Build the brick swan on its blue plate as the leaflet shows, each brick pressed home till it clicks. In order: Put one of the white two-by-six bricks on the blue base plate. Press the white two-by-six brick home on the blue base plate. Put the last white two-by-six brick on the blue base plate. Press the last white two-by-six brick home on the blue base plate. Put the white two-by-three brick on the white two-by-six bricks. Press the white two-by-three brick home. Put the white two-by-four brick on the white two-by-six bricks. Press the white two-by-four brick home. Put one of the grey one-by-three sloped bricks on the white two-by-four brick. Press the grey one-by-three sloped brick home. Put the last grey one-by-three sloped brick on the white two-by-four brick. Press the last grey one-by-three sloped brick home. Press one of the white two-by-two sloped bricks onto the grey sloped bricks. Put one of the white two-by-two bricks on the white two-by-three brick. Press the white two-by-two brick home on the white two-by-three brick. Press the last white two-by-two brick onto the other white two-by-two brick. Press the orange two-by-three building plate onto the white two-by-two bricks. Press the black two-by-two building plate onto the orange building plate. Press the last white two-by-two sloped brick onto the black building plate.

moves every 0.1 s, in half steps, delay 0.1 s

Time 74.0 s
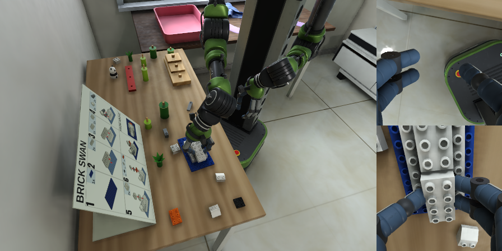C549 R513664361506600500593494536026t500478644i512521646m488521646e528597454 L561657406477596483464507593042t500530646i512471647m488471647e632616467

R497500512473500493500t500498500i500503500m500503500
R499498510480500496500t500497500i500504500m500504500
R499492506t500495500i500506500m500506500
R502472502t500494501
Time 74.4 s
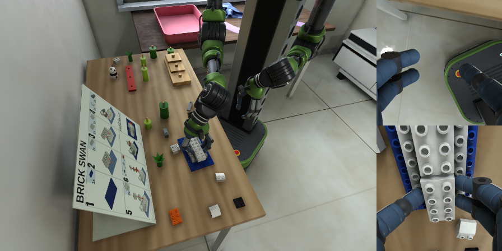C549 R512664362510599487593496537033t500475644i512525647m488525646e527603463 L561657407477596483464508593042t500530646i512471647m488471647e632616467

R498454500t500496501
R489458495507500505500i500502500
R475476489515500510500m500501500
R468492484522500515500
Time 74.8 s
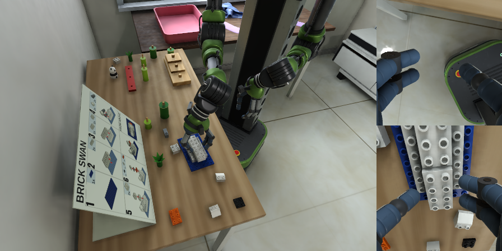C549 R511659362508599488593497537042t500470645i512529647m488529646e527601460 L561657407477596483464508593042t500530646i512471647m488471647e632616467

R466500484522500517500t500499500
R475508489517500512500
R486514496
R496518504
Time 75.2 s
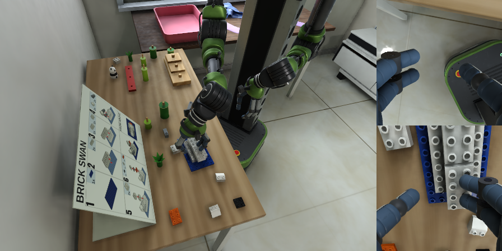C549 R506659359501600500593499537043t500469645i512529647m488529646e527594452 L561657406477596483464508593042t500530646i512471647m488471647e632616467

R499520506
R501520508502500500500
R501524508
R501526508i500502501
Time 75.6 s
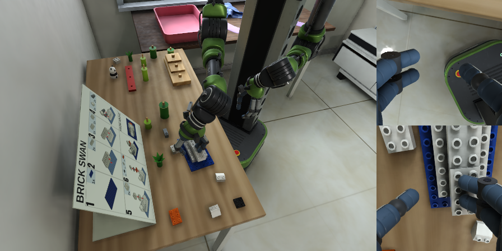C549 R506661360501600501593499537042t500469645i512528646m488528646e526594451 L561657407477596483464508593042t500530646i512471647m488471647e632616467

R499528508m500502501
Rm500503502
Ri500504502
Rm500504502
